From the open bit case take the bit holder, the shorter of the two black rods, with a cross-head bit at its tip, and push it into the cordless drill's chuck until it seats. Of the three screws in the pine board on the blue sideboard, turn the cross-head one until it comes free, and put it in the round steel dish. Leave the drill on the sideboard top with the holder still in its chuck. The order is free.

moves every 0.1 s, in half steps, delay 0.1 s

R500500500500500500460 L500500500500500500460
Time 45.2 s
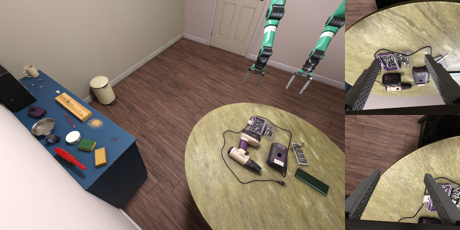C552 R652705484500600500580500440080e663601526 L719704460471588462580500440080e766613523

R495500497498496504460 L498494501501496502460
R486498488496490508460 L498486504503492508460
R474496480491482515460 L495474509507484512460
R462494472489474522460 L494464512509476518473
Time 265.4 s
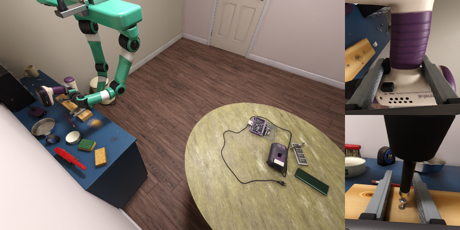C552 R311733436440500420420500560036e356696533 L317683453423514562510406533065e408683455

hold
hold
hold
hold
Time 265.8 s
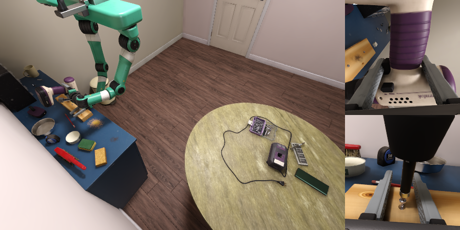C552 R311733436440500420420500560036e356696533 L317683453423514562510406533064e408683455

hold
hold
hold
hold
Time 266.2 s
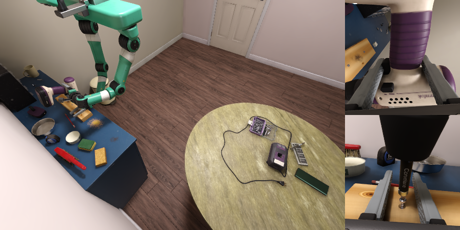C552 R311733436440500420420500560036e356696533 L317683453423514562510406533065e408683455

hold
hold
hold
hold
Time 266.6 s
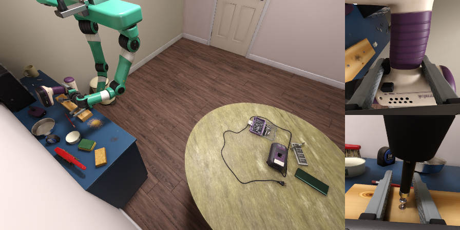C552 R311733436440500420420500560036e356696532 L317683453423514562510406533064e408683455

hold
hold
hold
hold
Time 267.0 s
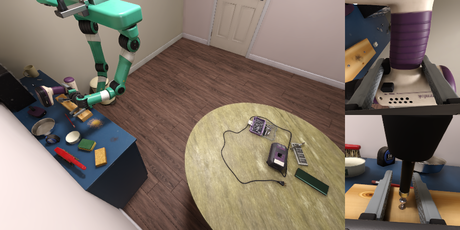C552 R311733436440500420420500560036e356696532 L317683453423514562510406533065e408683455

hold
hold
hold
hold
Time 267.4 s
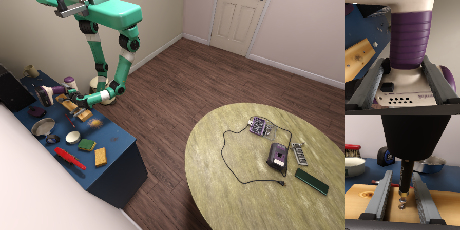C552 R311733436440500420420500560036e356696532 L317683453423514562510406533065e408683455

hold
hold
hold
hold
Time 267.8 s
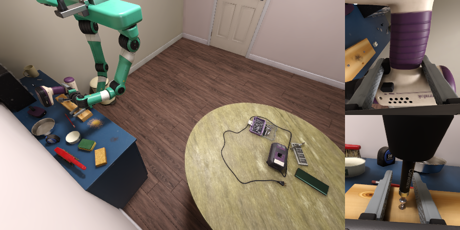C552 R311733436440500420420500560036e356696532 L317683453423514562510406533064e408683455

hold
hold
hold
hold
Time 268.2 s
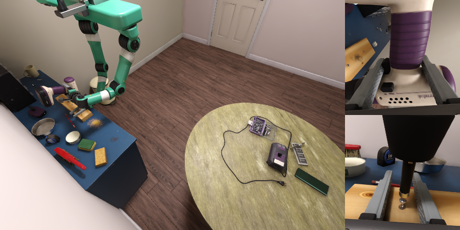C552 R311733436440500420420500560036e356696532 L317683453423514562510406533064e408683455

hold
hold
hold
hold
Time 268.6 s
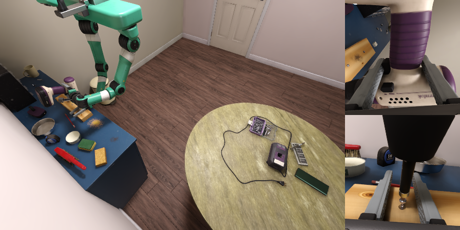C552 R311733436440500420420500560036e356696532 L317683453423514562509406533065e408683455

hold
hold
hold
hold
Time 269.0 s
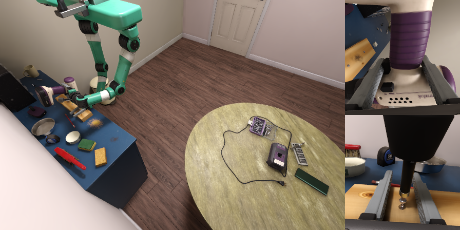C552 R311733436440500420420500560036e356696532 L317683453423514562510406533064e408683455

hold
hold
hold
hold
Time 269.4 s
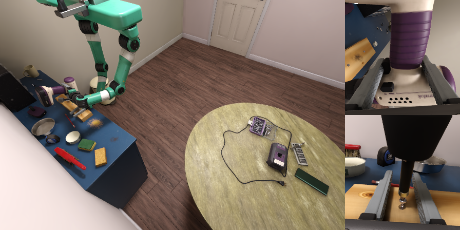C552 R311733436440500420420500560036e356696532 L317683453423514562510406533064e408683455

hold
hold
hold
hold
